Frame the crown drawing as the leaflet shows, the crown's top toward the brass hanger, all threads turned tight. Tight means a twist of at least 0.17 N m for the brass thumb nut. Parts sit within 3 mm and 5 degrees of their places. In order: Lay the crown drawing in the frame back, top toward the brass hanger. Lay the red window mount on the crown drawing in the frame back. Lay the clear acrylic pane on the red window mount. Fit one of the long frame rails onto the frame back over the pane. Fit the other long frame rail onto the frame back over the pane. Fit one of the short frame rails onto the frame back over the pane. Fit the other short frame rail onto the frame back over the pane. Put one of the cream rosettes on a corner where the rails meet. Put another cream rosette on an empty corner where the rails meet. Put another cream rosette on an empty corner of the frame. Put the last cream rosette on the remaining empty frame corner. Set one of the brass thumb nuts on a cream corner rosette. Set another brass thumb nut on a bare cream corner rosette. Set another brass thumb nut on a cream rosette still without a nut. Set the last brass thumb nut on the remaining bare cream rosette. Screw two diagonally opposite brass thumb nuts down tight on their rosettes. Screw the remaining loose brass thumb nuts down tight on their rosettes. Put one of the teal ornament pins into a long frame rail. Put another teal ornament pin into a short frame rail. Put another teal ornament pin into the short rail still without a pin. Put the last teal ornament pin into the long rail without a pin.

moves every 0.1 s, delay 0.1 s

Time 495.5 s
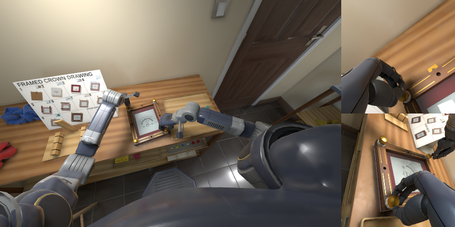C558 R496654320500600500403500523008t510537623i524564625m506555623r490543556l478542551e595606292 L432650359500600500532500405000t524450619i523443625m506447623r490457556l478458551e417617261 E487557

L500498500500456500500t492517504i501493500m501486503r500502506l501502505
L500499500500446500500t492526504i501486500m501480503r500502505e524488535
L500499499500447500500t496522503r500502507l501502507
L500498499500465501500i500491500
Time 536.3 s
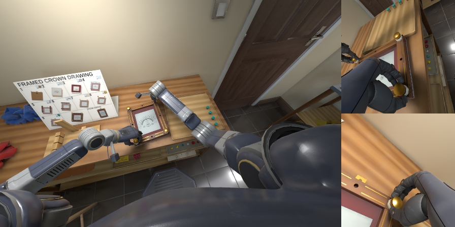C558 R473653374499600500476500597017t515532624i524563626m506565625r490540560l479539554e541618298 L454653300500600500429500430024t515473624i524434625m506433626r490459558l478459552e383591227 E487557

R501498500500546499500t502510497m500496498l500501498 L500500501500454501500m500500499
R501498499500546499500t502507498i499493498m500497499 L500499501500454501500t500495500i500504500m500501499r500501507l501502506
R502497499500545500500t502508498i499494498r500501499l500501499 L500498500500454501500l501502506e547538491
R502497499500543500500t502507498i499495498m500498499 L500499500500457501500i500504500m501500500e529525510
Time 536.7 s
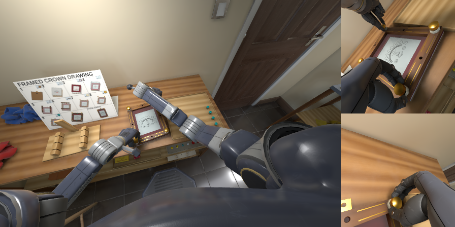C558 R473653374500600500543500590018t516531624i524563626m506565625r490541557l478540552e527611301 L454653301501600500489500401022t515471624i524435625m506433625r490460563l478460556e403612212 E487557

R501498499500515500500t500503499i499498499m500499499 L500500500501485501500t500496500i500499500m500499500e497502513
R500498499500479500500t499500500i500501500m500501500r500499500l500499500 L500501499500521501500t501497499i499502499m500501500
R501498499500459500500t500498500i500502500m500502500 L500500498500541501500t502492498i499503499m500503499r500500498l500499498
R501498498501453500500t500497500i500503500m500503500 L500500499500547501500t501489496i499507498m500505498r500500497l501500497
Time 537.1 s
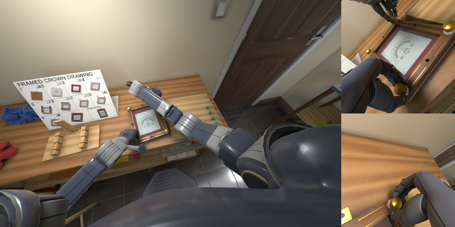C558 R473653374500600500546501589020t516530624i524564626m506566625r490541557l478541552e522607302 L454653301500600500493500400020t515469624i524435625m506433625r490460566l479461559e403614215 E487557

R501500499501453500500m500503500 L500500499500548500500t500491497l501499497
R501500499500459500500i500503500m500502500r500500501l500500501 L501499500501541499500i499508498m500505499r500500497l501499498
R501500499500466501500t499499500m500499500r500500504l501499503 L501498500501534499500r500500497l501499498
R502499499500469501500r500499504e519503501 L500498500500531500500l500500498e484445545
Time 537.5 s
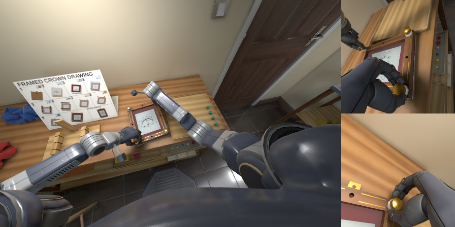C558 R473653374500600500483500599025t516528624i524567626m506569625r490541557l478540552e536617298 L454653300500600500434500425018t515468624i524437625m506434625r490460562l479460556e382588228 E487557

R502499499500470500500t499499500r500500506l501499506e520499506 L500498500500530500500t501494499i499504499m500503499r500500497l500500498e495466535
R502499499501469500500t500499500i500499500 L501499501501531500500t501493499i499505499m500504499l500500498e500490520
R501500499500468500500 L501499500501532500500t501493499m500503499r500499497l500499498e505512511
R501500499500466500500r500500502 L501498499500534500500t500493498m500502499l500499498
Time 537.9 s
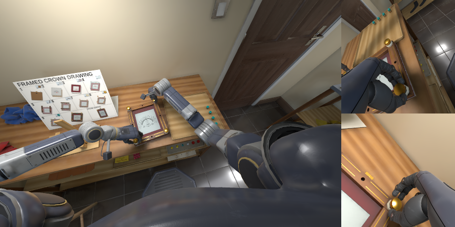C558 R473653374499600500441500581026t515527624i524568626m506567625r491540564l479539558e544617300 L453653301499600500408500462018t515469624i523436625m506435625r490460559l479460553e377573242 E487557

R501500499500461500500l500500501 L501499500500539500500t500491497m500502499r500499498
R502500500500455500500t500501500i500498499r500500502 L502499500500545500500t500493498i500504499r500499499l500499499
R501499500500453500500t500505500i500493499m500496500 L502499499500547500500e516503542
R501499499500454500500i500494500 L502499499500546500500t500492498r499499499
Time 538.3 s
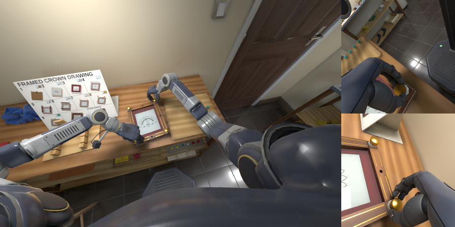C558 R474653374500600500405500532025t515527624i524566625m506567625r491540566l479539559e547612307 L454653301500600500402500522018t515469624i524437625m506435625r490459557l478458552e381578252 E487557

R501498498500463501500t499500500m500496500 L502498499500537500500t500493498r500499499e517496537
R500498498500496501500t500499499i499501500m500495500 L502499498500504500500t500498500i500501500m500501500r500501500
R499498497500528501500 L501499498500472500500t500501500i500499500m500499500r500501500e488502475
R499498496500545501500m500495500e502538464 L500499498501455500500t500502500i500497500m500497500
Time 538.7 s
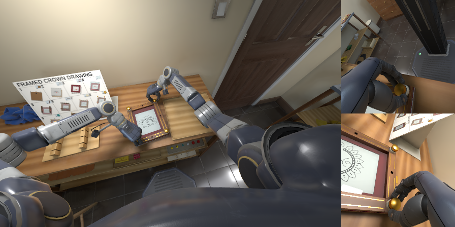C558 R473653373500600500400500506021t515526624i524562626m506562625r491540566l479539559e543603313 L454653300500600500412500547019t515470625i524437626m506435625r490459557l478458551e386578262 E487557

R500498497500552500500t500504500i500498500m500500499e482538456 L500499498500448500500t501502500m500497500
R501499499500550500500t501509499i500495499m500497498r499500498l500501499e473528459 L500500499500450500500
R502500500500544500500t501512498i500493499m499494497r499500497l501500497e473516468 L500500500500457500500i500498500m500500501r500500502l500501502
R503500501500540499500m499492497e472508475 L501499500500461500500t500501500m500501500r500501504l501502503e495500474
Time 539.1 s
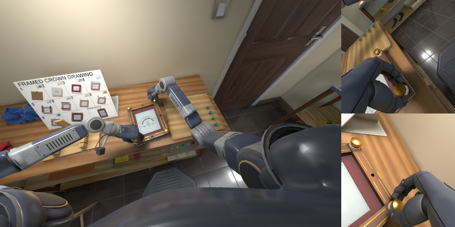C558 R473652374498600500429499570018t515529624i523560625m507564626r490540565l479539559e539618298 L454653301500600500403500477024t516472625i524434625m506432625r490459557l478458551e379577246 E487557

R502500501500538499500t500510498i499496499m499490497r500500497l501501497e471503480 L502499499500463500500e500517469
R502500499500536499500t500508498m500491497r500500497l501501497e474499486 L502499498500464500500
R502500499500536499500t499506498i499497499m500493497 L501500499500464500500r500500502l500500502e517546460
R503500499500539499500t499506498m500492497r500500497l500500498 L501500500500462500500m500501500
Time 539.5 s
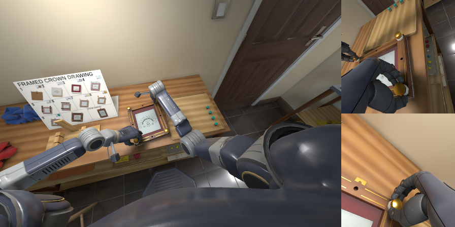C558 R473653374499600500477500597016t516530624i523559625m506564626r490540561l479540555e528620288 L454653300500600500429500429025t515473625i524433625m506432625r490460561l479460554e380582232 E487557

R503500498500543500500t499508498m500491497l500500498 L501500500500457501500e541561461
R502500498499545500500t500509498i499496499r500501497l500500498 L500499500500454501500t500495500i500505500m500499500r500500505l500501504
R502500498499545499500i499495498m499490496r500501497l500501498 L500499501500455501500m500499500r500500504
R502500498499544499500 L500499500500457501500t500495500i500506500e540537503
